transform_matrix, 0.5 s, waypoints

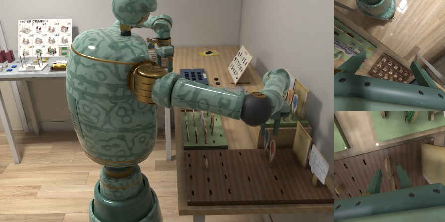R 518 -297 105, 0 0 -100, 91 -42 0, 36. L 320 222 220, 0 0 -100, 0 100 0, 110. Base. Camera -249 -1078 748, 36 81 -47, 91 -42 -2
right matrix: 0.418 0.909 -0.002 0.518 0.909 -0.418 0.004 -0.297 0.002 -0.004 -1.000 0.105; gripper: 0.036
left matrix: -1.000 0.000 -0.001 0.320 0.000 1.000 0.000 0.222 0.001 0.000 -1.000 0.220; gripper: 0.110
base: 0.000 0.000 0.000

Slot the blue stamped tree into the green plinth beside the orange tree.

right matrix: 0.417 0.909 0.001 0.516 0.909 -0.417 0.001 -0.295 0.002 0.001 -1.000 0.100; gripper: 0.000
left matrix: -1.000 0.000 0.000 0.319 0.000 1.000 0.000 0.222 0.000 0.000 -1.000 0.220
